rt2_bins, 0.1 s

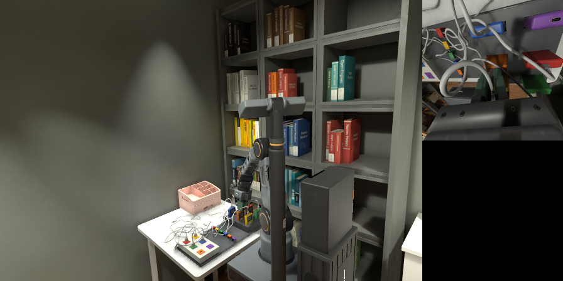R 369 -123 127, 6 17 -98, 1 -98 -17, 10. Base. Camera -495 832 762, 74 -65 -18, -67 -74 -6

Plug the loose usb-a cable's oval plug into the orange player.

0 128 128 128 128 128 128 253 128 128 128
